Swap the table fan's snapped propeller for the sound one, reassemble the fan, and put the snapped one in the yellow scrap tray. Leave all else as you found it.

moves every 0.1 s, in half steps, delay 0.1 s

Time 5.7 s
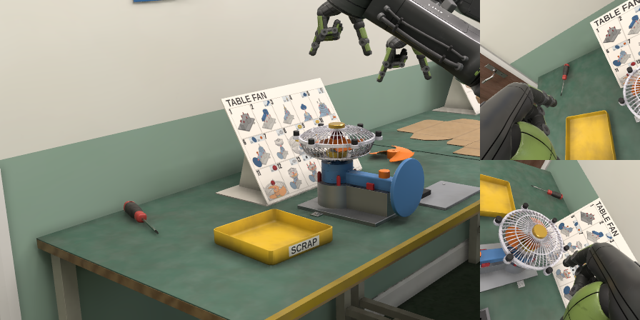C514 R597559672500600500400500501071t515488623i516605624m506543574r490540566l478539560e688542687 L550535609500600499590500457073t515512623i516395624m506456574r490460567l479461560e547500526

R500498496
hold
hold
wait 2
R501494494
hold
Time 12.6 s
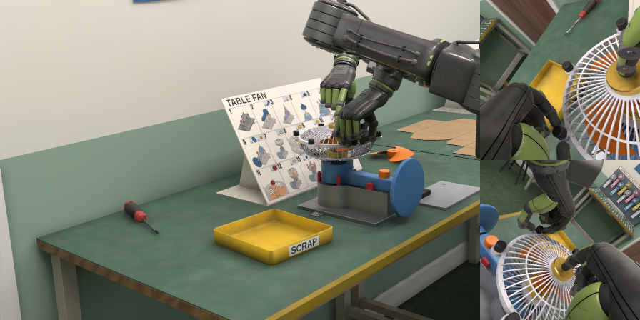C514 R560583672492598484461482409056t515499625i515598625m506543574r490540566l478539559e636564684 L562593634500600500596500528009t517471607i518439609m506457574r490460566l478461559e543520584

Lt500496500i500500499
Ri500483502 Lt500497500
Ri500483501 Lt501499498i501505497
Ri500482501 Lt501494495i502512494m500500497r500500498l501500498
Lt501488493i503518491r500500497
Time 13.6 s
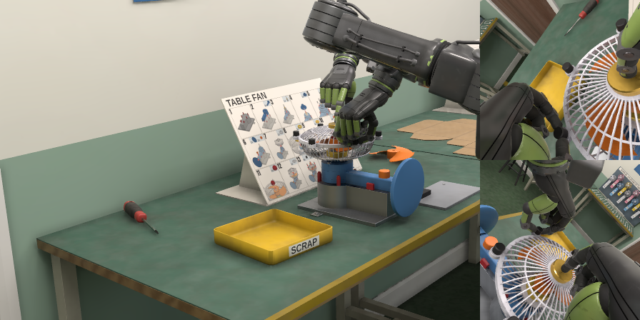C514 R559583671492598484462482409055t515499625i515595625m506543574r490540566l478539559e636564684 L562593634500600500596500528004t518468607i518442609m506456569r490460561l479461555e543520584

L500490500m500500497l500500498
L500488500
L500486500m500500497r500499497l500499498
L500486500t501483490i504518489
Ri501483502
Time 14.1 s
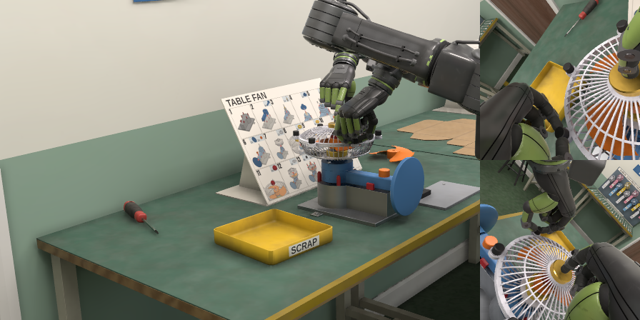C514 R559582672492598484461482410054t515499625i514594625m506543574r490540566l478539559e636564684 L562592634500600500596500528002t518467607i518443609m506456565r490459558l479460552e543520584

Lm500499498r500499499l500499499
hold
hold
Ri502485501 L501490498t502483489i504518487r499499499
L501488498
hold
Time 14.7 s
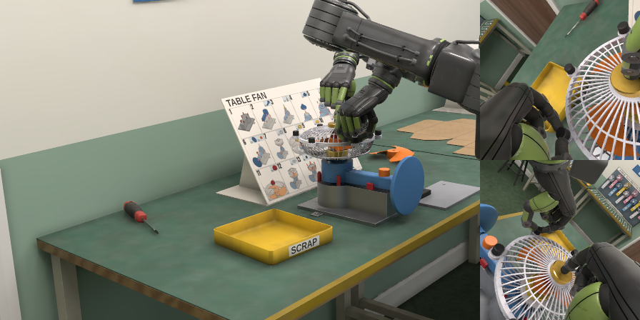C514 R559582672492598484461482410053t515499625i514593626m506543574r490540566l478539559e636564684 L562591634500600500596500528002t517467607i518444610m506455562r490458556l478459551e543519584

hold
Lt503485490i504516488r500499500
Ri502485501 Lt502489494i503512492m500499500r500499499l500499499
Lt501492496i502509494
hold
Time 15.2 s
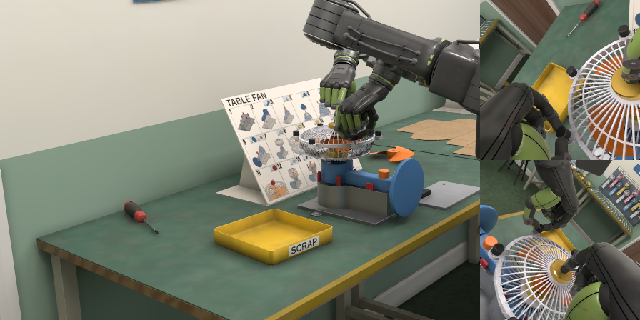C514 R559583672492598484461482410054t515499625i515594626m506543574r490540566l478539559e636564684 L562590634500600500596500528003t517467607i518444610m506455562r490457556l478458551e543519584

L500500500
Ri501485500
hold
hold
hold
hold
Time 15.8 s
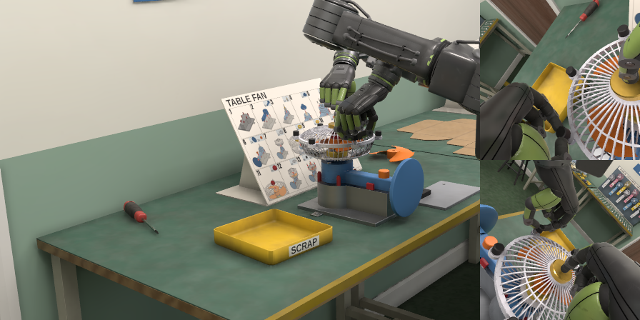C514 R559583671492598484461482410054t515499625i515594625m506543574r490540566l478539559e636564684 L562590634500600500596500528003t517467607i518444609m506454562r490457555l478458550e543519584

L499486497500502500500t501494496i502508495l501501501e504486498
Ri501484502 L497476493500504500500t501495497
L487476476500516500500t501496497i501507496e487472464
L471484455500532500500i501506496r500500501e478460435
L457500436500548500500m500501501e462472404
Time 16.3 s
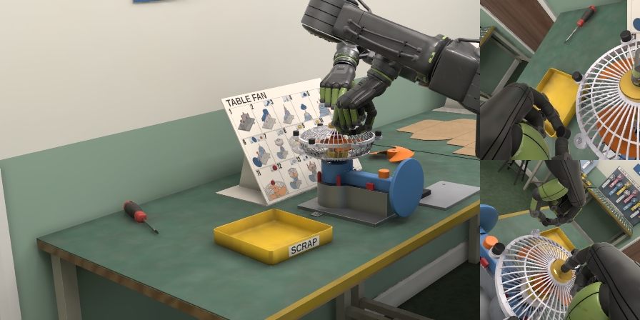C514 R559583672492598484461482410055t515499625i515595625m506543574r490540566l478539559e636564684 L559586629500600500599500515003t518467607i518444609m506454562r490457556l478458551e541512576

L450522428500560500500t500497498e447504386
L450550439500566500500t500496498i501507497e441540385
L454574456500570500500i501507496e450556393
Ri502484501 L464590471501572503500t500495497i501508496
L475592480502570501500t500494497e471576412
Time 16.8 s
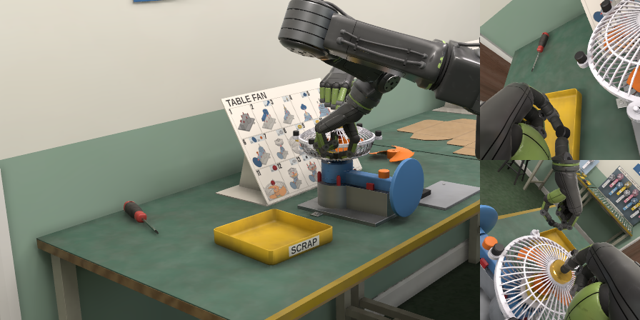C514 R559583671492598484461482410054t515499625i515594626m506543574r490540566l478539559e636564684 L547601615500600500589500454003t518466606i519443609m506455563r490457556l478458551e528521546

L489586484500570500500i501509495e479586415
Ri501485501 L499578486499572502500e489582421
L515566490502570501500m500499499r500500499e498566438
L530558493502570501500e501556449
L538556495502570501500e502540471
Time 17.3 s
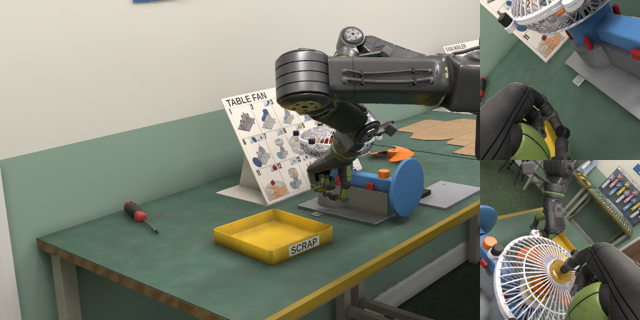C514 R559582671492598484461482410054t515499625i515593626m506543574r490540566l478539559e636564684 L549622611500600499540500408003t518466606i518444609m506455563r490457556l478459551e526541527

Ri501486501e501506498 L540560496500566500500e502534489
L529560499500546500500e501538503
L516558500501526498500e499532509
L506542501
L502522501t500495497i501508496
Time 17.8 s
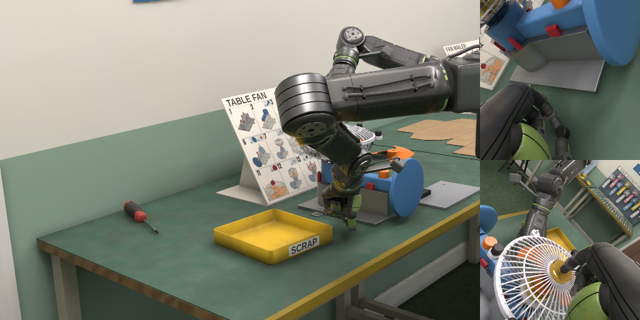C514 R559583671492598484461482410054t515499625i515593626m506543574r490540566l478539559e636564683 L555637610500600500504500400003t518466606i518444609m506454562r490457556l478459551e526549528

Ri501487501 L502508501t500497498i501506497
Lt500498499i501505498m500501502r500500501l500500501
L502500501m500501503r500500502
Lr500501502l500501502
Li501504498
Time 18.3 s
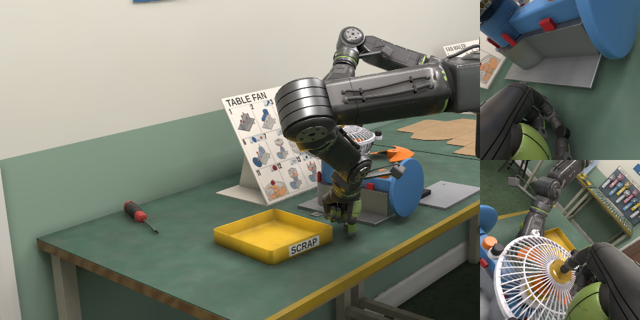C514 R559583671492598484461482410054t515499625i515594626m506543574r490540566l478539559e636564683 L555638611500600500504500400003t518467607i518444609m506456565r490458557l478459552e526550528

L502498501t500499499i500501499m500500499r500500499l500500499
Lt500501500i500499500
Lt500503500i499497500l500499499
Ri500487501 L502494501t500506500i500495500
L502478501t498515499i498483498m500501504r500500503l500500501
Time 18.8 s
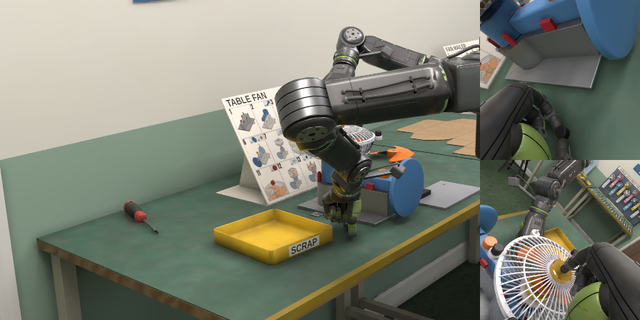C514 R559583671492598484461482410054t515499625i515594625m506543574r490540566l478539559e636564683 L555637611500600500504500400007t518470607i518440609m506456564r490458557l478458551e526550528

Ri500488501 L497458501t499512501i499485499m500501507r500501504l501503503
L483438501500488500500t499505500i499491499m500501507r500503505l501501503
Re500504500 L467422501500476500500m500500506r500503504l501501505e506468466
L451412503500466500500t500498499i500501500r500502503l501500504
L442406507500460500500r500500502l500501504
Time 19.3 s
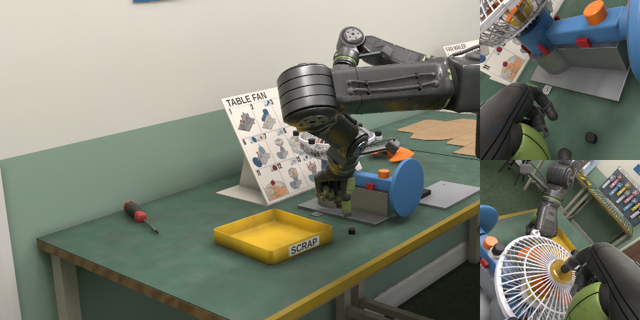C514 R559583671492598484461482410054t515499625i515594625m506543574r490540566l478539559e636564684 L548620611500600500520500402023t516479607i517427608m506457573r490461563l479460557e527541521

L445404518500458500500m500500501r500500502l500501502
Ri501488501 L454404533498456499500l500500502
L468404553498456499500r500499502e496446553
L481408566500460500500
L491420572499464502500
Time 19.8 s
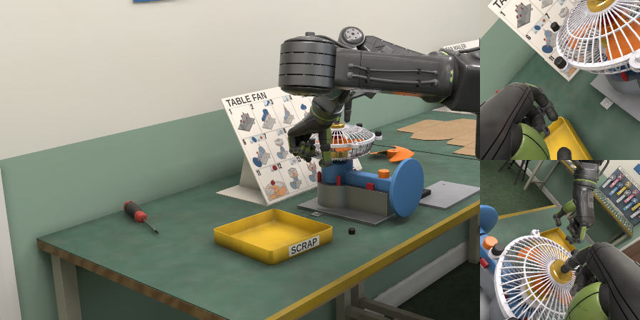C514 R559583671492598484461482410054t515499625i515594625m506543574r490540566l478539559e636564684 L537595621500600500557500418022t516479606i517427608m506457574r490460566l479461560e527529529

L498434573499468502500
L504464563500478500500
L506492553500488500500
L506508544
L506512536500498500500
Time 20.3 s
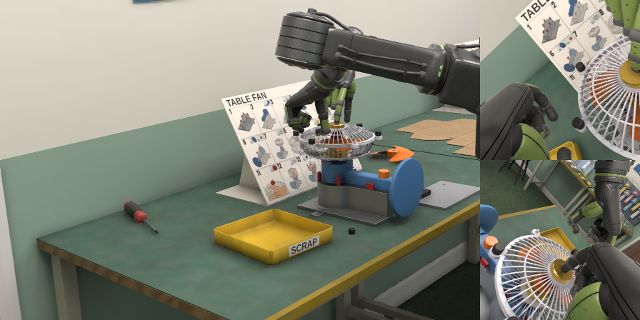C514 R559583672492598484461482410054t515499625i515595625m506543574r490540566l478539559e636564684 L537587638500600500571500430022t516479606i517427608m506457574r490460566l479461560e528524548

L505508522e505498526
hold
Ri501487502
hold
hold
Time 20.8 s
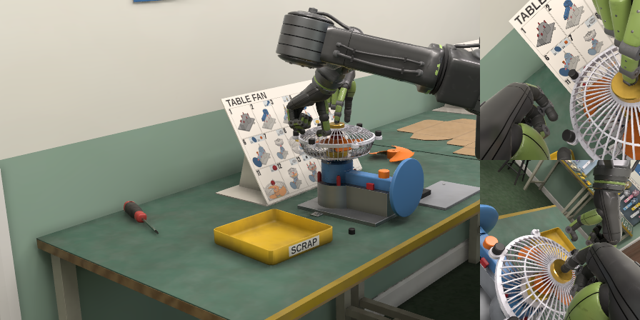C514 R559583672492598484461482410054t515499625i515595626m506543574r490540566l478539559e636564684 L537588640500600500572500430022t516479606i517427608m506457574r490460566l479461560e528523552

hold
L502514501502498501500t501495500i501505500
Ri501486501 L502526501502496501500
L503526499i500505500
L502518501i500505500
L502510501t500499500i500505500
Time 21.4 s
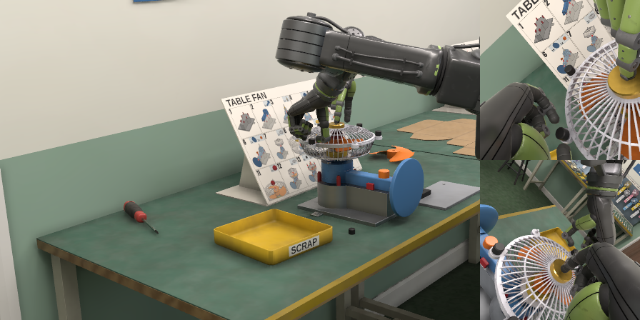C514 R559583672492598484461482410054t515499625i515595626m506543574r490540566l478539559e636564684 L538593640500600501573500431015t517474606i517433608m506457574r490460566l479461560e528526553

Lt500499500i501505500
Lt500497500i501505500
Lt500496500i500505500
Lt500496500i500505500
Lt500496500i499500500
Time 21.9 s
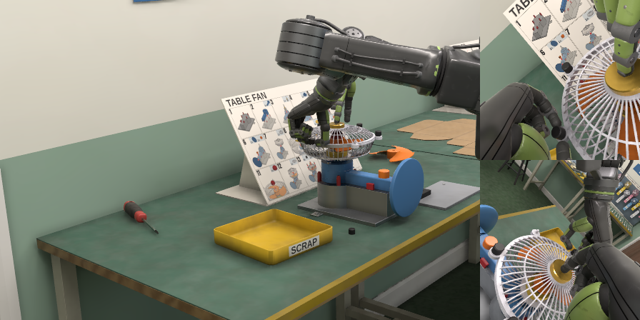C514 R559583672492598484461482410054t515499625i515594626m506543574r490540566l478539559e636564684 L538594641500600501573500431008t517470606i518440608m506457574r490460566l479461560e528526553

Lt500497500i500499500
Lt500501500i500502499
Lt501495497i502508496m500500499r500500499l500500499
Lt502489494i503514493m500500497r500500497l501500497
Lt502484491i503516490
Lm500500497r500500497
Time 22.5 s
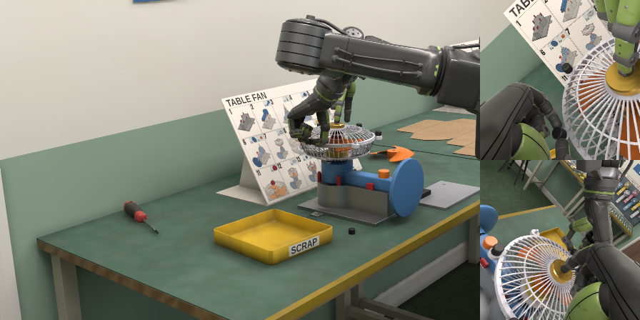C514 R559583672492598484461482410054t515499625i515594626m506543574r490540566l478539559e636564684 L537594641500600501573501432005t518468606i520441608m506457572r490460564l479461558e528526553

L504496500t501483491i501518489m500500497r500500497l501500498
L504492500m500500497l500500498
L503490502m500500497r500500497l500500498
Ri501487500 L502488501m500500497r500500497l500500498
L502486501
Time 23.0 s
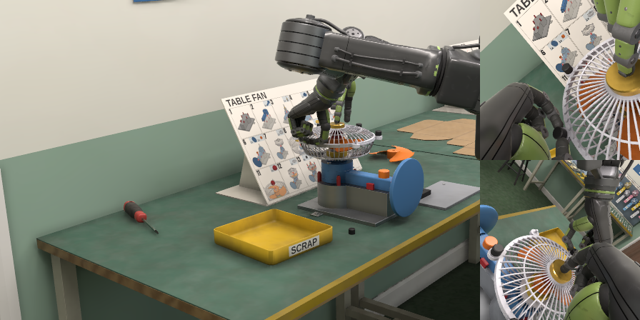C514 R559583672492598484461482410054t515499625i515594626m506543574r490540566l478539559e636564684 L538593641500600500573500432004t518468607i519441609m507457567r490460560l479461555e528526553

L502484501t502483489m500500497r500499498l500499498
Ri500488501
Lt502482489i503518488m500499498r499499498l500499498
Ri500489502 L503498499498500499500
hold
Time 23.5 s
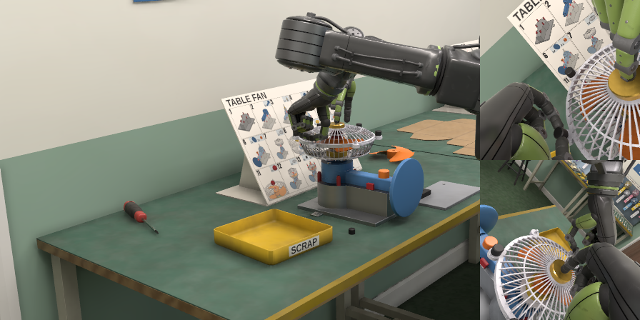C514 R559583671492598484461482410054t515499625i515593625m506543574r490540566l478539559e636564684 L538591641500600501573501431003t518467606i519443609m507456564r490459557l479459552e528525553

Lt501482490m500499499r500498499l500499499
L500498500t501484491i504517489
L498488499t500487493i503515491
L496478495t500488494i503513492
Ri501488501 L477482479t500490495i503512493
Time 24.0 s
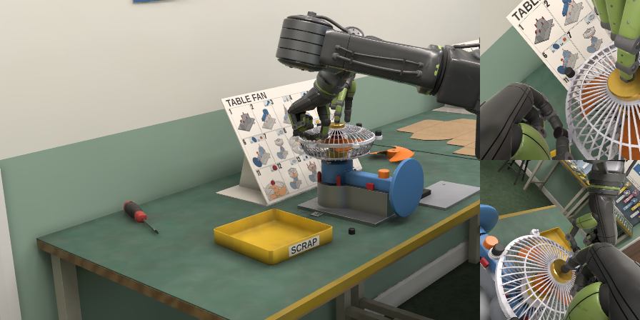C514 R559583672492598484461482410054t515499625i515594625m506543574r490540566l478539559e636564684 L538589641500600500573500432003t519467607i518443609m506455563r490458556l478458551e528524552

L457494462t500491495e494496452
L436514447t500491496i501511494
L422528436t501493497
L417544433t502493497i495509494
L416556438t502493497i500509494e497536432
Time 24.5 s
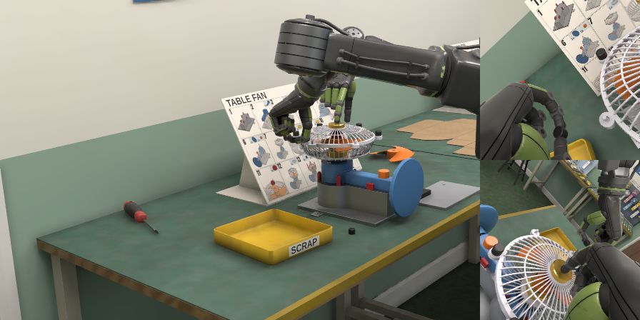C514 R559583672492598484461482410054t515499625i515594625m506543574r490540566l478539559e636564684 L522592628500600500573500432003t517466606i519443609m506455563r490457556l478458551e526529534

L421562445i502509495e500532446
L424566447501498503500t501493497e502530454
Ri502490502 L424566447
L423566446
L422562443i501508495
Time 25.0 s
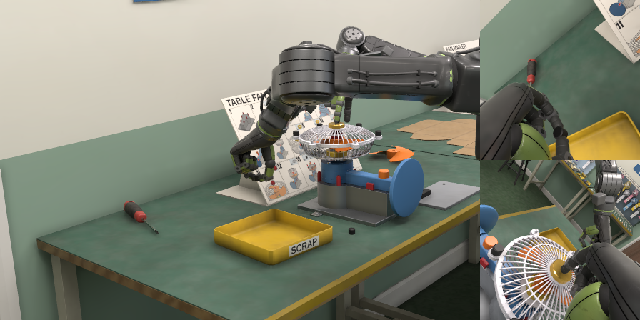C514 R559583672492598484461482410054t515499625i515594626m506543574r490540566l478539559e636564684 L500610612500600500573500432003t518467607i519443609m506455563r490457556l478458551e527538522

Ri501490501 L420558440
L420550435e503518483
L419546432t500494497e503514488
L423544437e498518496
L432550442e499520506
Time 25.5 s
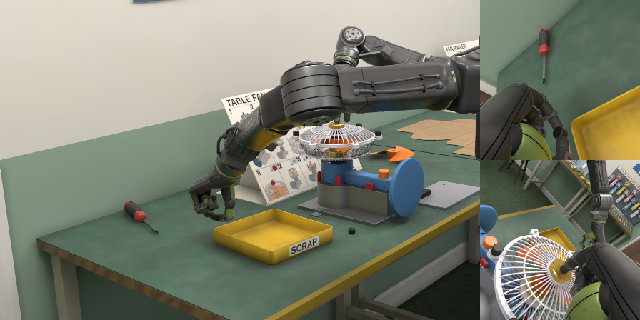C514 R559582672492598484461482410054t515499625i515593626m506543574r490540566l478539559e636564684 L478626595500600500573500432003t519467606i518443609m506455563r490457556l478458551e528543517

L457550462
Ri501491501 L478548482
L493536496
L500520500
Ri500491500
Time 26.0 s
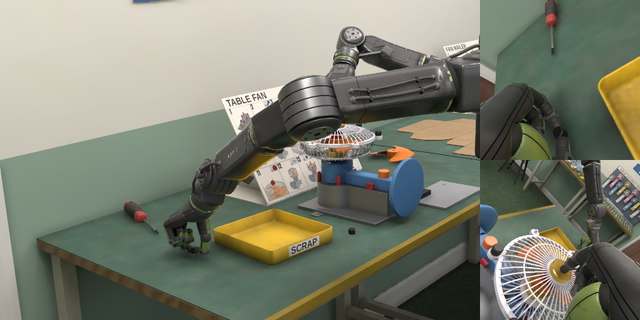C514 R559583672492598484461482410054t515499625i515594626m506543574r490540566l478539559e636564684 L470638588500600500573500432003t519467606i518443609m506455563r490457556l478458551e527549520

hold
hold
Ri501491501
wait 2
Lt500497499i501505498
Ri501491502 L502498501t500499500i500501500
Lt500502500i500498500
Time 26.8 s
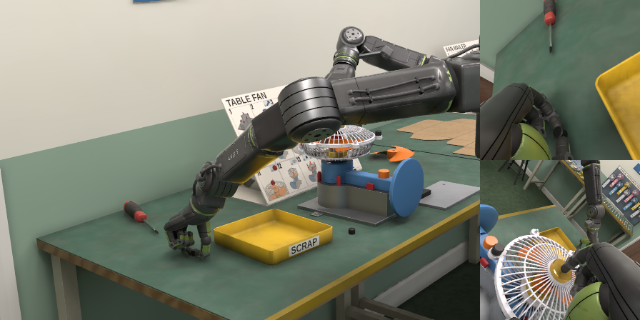C514 R559583672492598484461482410054t515499625i515594625m506543574r490540566l478539559e636564684 L470638588500600500573500432003t519467607i518443608m506455563r490457556l478458551e527549520

L502494501t500504501i499496500
L502478501t499511499i499488499m500501503r500501502l500501501
L504458505t498513499i498484498m500501506r500503503l501503503
L520450521500502500500t499508500i499489499r500502506l501502505
Ri500491501 L535452542500506500500t499502500m500500506r500501504l500501503
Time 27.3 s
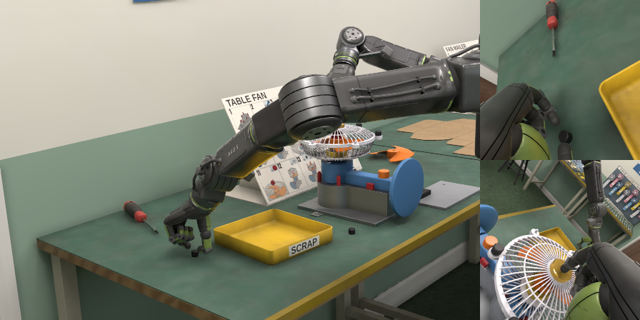C514 R559583672492598484461482410054t515499625i515594626m506543574r490540566l478539559e636564684 L470632589500600500573501432022t517479606i517429607m506456567r490460558l478460553e528546518

Re498504499 L549450565500510500500m500500506r500500503l500500502e495474516
L562446580498512499500i500501500r500500502l500500502
L568446585498512499500r500500502
L571448587500514500500r500500502
L569446584500516500500r500500502l501500502e495474544
